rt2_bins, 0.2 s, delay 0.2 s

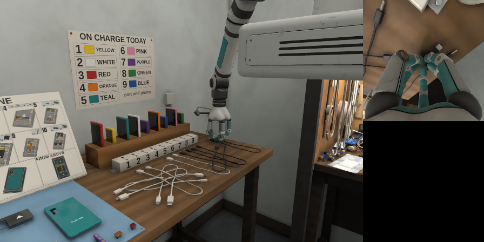R 554 -339 21, 0 0 -100, -31 -95 0, 17, tips 0 -15 143, 15 -5 148, 10 14 146, -10 14 148, -17 -5 149. Base. Camera -32 560 354, 65 -72 -23, -74 -67 -1

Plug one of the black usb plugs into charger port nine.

0 128 128 128 128 128 128 183 128 123 128 131 128 129 130 131 128 126 130 128 125 127 128 128 128 128
